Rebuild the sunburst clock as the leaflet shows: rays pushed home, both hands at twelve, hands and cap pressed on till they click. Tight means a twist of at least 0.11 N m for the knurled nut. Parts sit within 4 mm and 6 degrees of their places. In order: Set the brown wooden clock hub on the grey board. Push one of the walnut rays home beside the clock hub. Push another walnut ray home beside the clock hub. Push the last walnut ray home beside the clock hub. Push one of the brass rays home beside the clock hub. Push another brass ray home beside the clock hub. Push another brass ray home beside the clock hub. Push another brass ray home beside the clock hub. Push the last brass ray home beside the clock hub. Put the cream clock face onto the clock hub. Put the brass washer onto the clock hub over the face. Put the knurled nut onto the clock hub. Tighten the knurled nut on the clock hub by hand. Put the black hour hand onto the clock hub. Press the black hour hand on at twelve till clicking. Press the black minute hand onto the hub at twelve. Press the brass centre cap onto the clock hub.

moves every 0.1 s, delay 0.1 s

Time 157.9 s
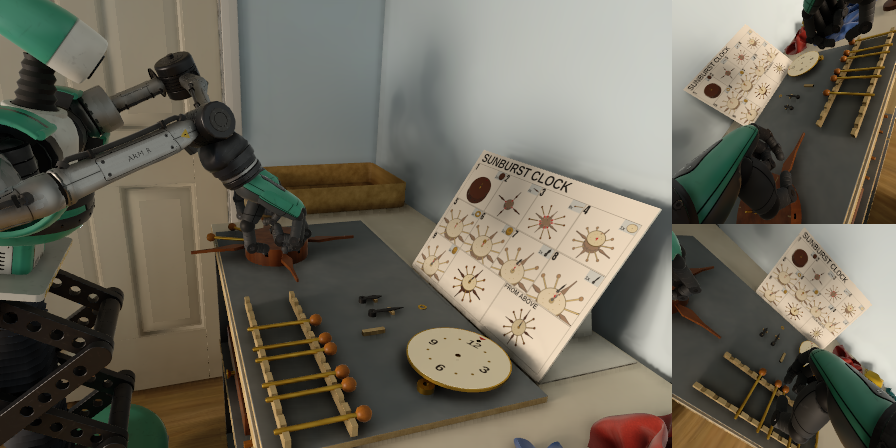C520 R480575415496600496595505532008t517531607i518564608m507543574r490540566l478539560e404547351 L466585472499600499405500533007t517469606i518437607m507457574r490460566l479461560e406519557

R498496470503502497500 L517500476500533500500
R498500483502501498500 L517502476500533500500
L518500476499533499500
L517502477500533500500
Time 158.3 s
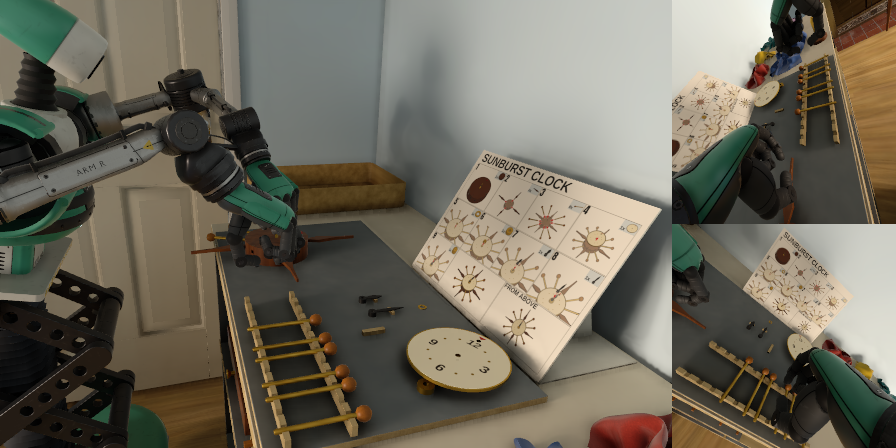C520 R479574404501600501595499530008t517531607i518564608m507543574r490540566l478539560e390549347 L474585460499600500434500575007t517469606i518437607m507457574r490460566l479461560e414531551

L515504479500533500500
L512509481500528499500
L510518486500519499500
L506522491500510499500e504514485
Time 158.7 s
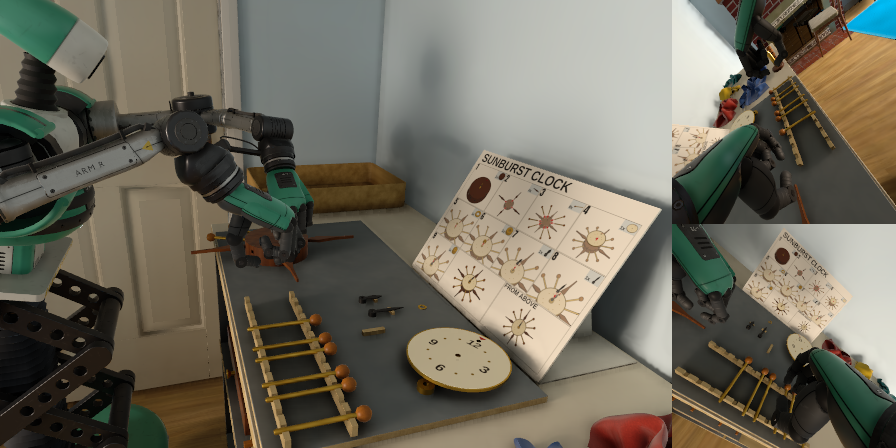C520 R479574404501600501595499530008t517531607i518564608m507543574r490540566l478539560e390549348 L479588453500600500465500594007t517469606i518437607m507457574r490460566l479461560e418541542

L503522496
L501515499
L500507501
hold
